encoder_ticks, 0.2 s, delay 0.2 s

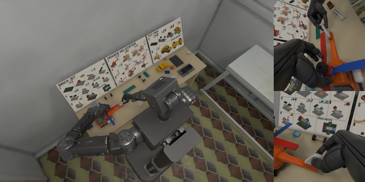R joints 5 25 -44 109 13 -43 64, 419 12 113, 0 64 -77, 100 1 0, 0, tips 13 29 104, 14 46 105, 6 38 52, -9 36 47, -18 35 43. L joints 74 61 -110 113 75 -28 -15, 417 172 149, 2 4 -100, -37 93 2, 46, tips 13 -10 104, 20 -68 105, 5 -68 105, -8 -34 54, -18 -33 49. Torso joints 868. Base. Camera -81 292 1404, 35 -30 -89, -61 -79 2
2104,2331,1544,3292,2198,1562,2779,0,13,29,104,14,46,105,6,38,52,-9,36,47,-18,35,43,2891,2742,797,3339,2900,1734,1879,46,13,-10,104,20,-68,105,5,-68,105,-8,-34,54,-18,-33,49,868,0,0,2048

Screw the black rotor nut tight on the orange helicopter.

2105,2331,1544,3289,2198,1564,2778,0,15,40,100,16,35,101,6,38,52,-9,36,47,-18,35,42,2561,2716,1101,3483,2217,1341,2848,47,12,-10,104,20,-68,105,5,-68,105,-8,-34,55,-18,-33,49,869,0,0,2048
